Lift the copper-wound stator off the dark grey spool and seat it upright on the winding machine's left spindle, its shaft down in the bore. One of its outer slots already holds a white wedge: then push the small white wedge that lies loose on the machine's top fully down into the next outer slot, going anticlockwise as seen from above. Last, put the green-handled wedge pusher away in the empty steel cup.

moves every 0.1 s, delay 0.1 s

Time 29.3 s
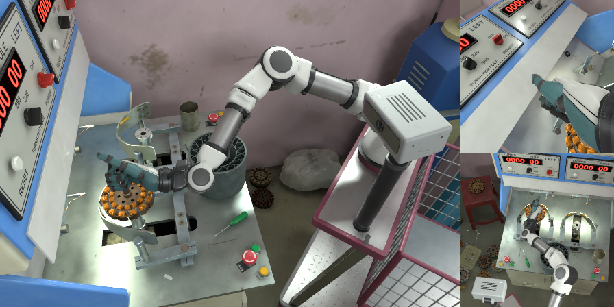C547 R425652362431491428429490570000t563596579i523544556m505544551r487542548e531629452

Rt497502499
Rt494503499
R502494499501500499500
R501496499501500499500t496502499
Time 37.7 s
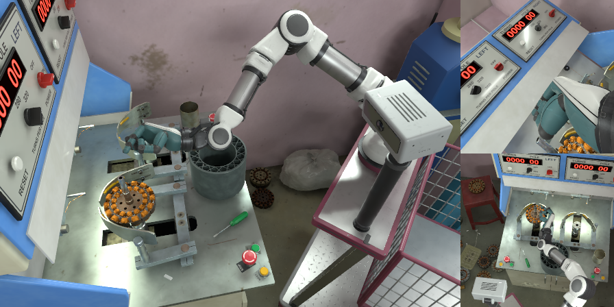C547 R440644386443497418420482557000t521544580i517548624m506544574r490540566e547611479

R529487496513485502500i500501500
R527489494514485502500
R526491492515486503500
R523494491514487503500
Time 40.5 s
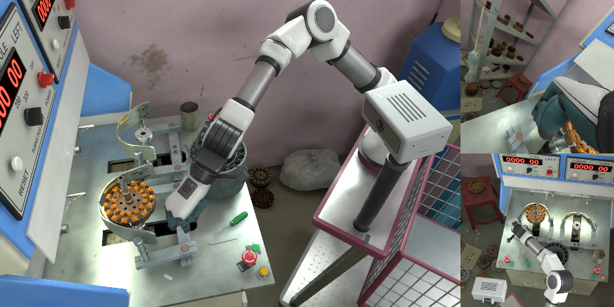C547 R473678349489599498431491428000t521544580i518548625m506544574r490540566e549597442

R487532483518500506500e489518453
R486533482518502506500e491521450
R484535483519503507500e491526448
R482536484518504507500
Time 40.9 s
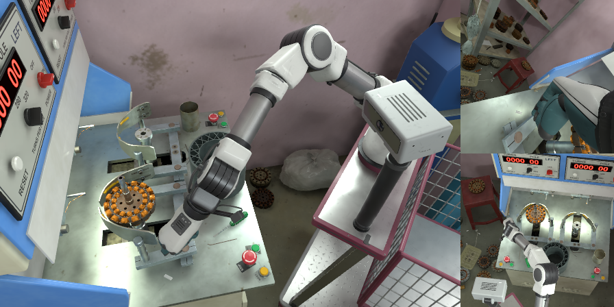C547 R466692343482596524431505428000t521544580i518548625m506544574r490540566e544606422

R481539486517505507500
R485537492513504505500
R490534498508503504500
R494526503504502503500
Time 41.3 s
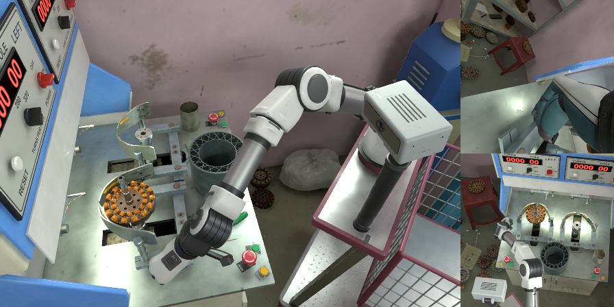C547 R458709339477586546426515435000t521544580i518548625m506544574r490540566e541620405

R498515503
hold
R501501501
hold
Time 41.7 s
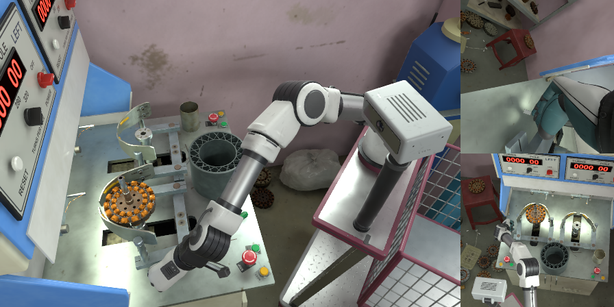C547 R458713340476585547425515435000t521544580i518548625m506544574r490540566e541622404

hold
hold
hold
R501498502
R501497502
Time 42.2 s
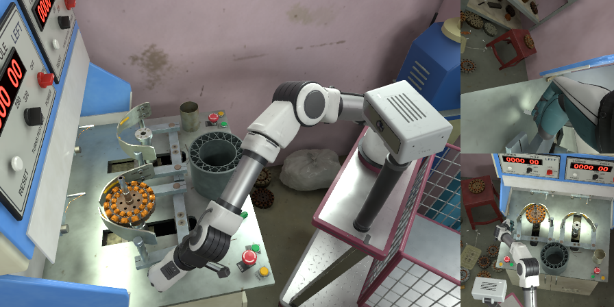C547 R458714340476585547425515435000t521544580i518548625m506544574r490540566e541622404

hold
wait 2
R501499500
R502500500500499500500
R502502499
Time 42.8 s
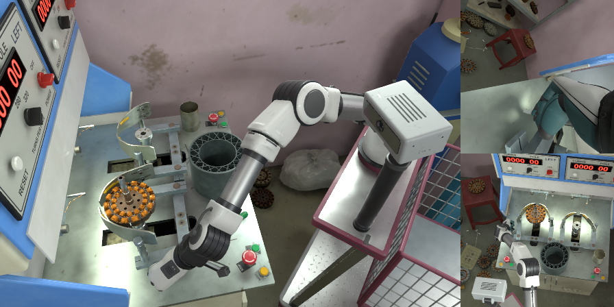C547 R458714340476585547426515435000t521544580i518548625m506544574r490540566e541622404

R502502499
R502503499501500500500
R502503500
R501503500
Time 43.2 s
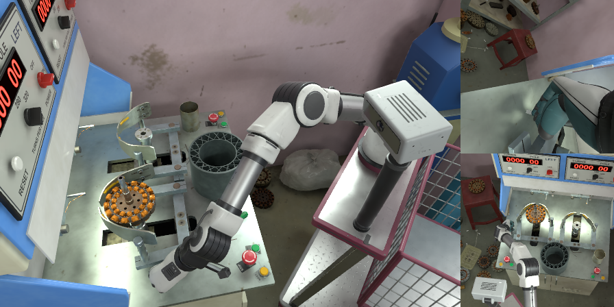C547 R458716340476585547426515435000t521544580i518548625m506544574r490540566e541623403

R501502500
R501498500
Ri499501500
hold
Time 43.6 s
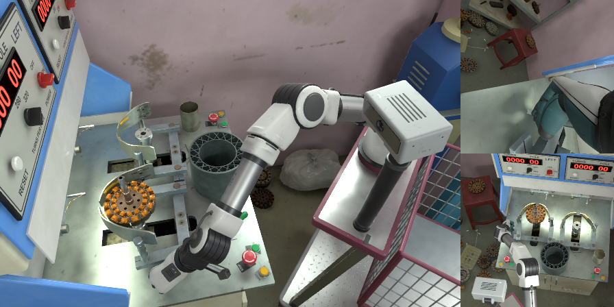C547 R458716340476585547426515435000t521544580i518547624m506544574r490540566e541623403

hold
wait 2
R502499500499500500500i500502501
R502499499
R503499494499500500500
